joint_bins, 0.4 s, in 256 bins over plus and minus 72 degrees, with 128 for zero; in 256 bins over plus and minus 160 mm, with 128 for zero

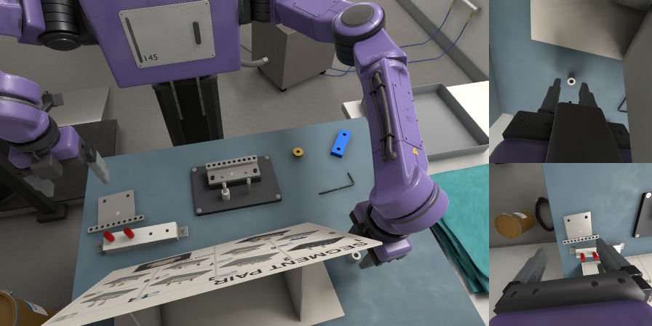R joints 145 50 43 116 -33 -92 73, 440 -222 1041, 0 0 -100, -5 100 0, 94. L joints 101 28 65 48 -39 -100 -39, 663 290 958, 0 0 -100, -100 -7 0, 38. Torso joints 743. Base. Camera 817 40 1537, -57 10 -81, 21 98 -2

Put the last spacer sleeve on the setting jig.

128 128 128 128 128 128 128 255 128 129 128 129 127 129 128 103 128 128 128 128
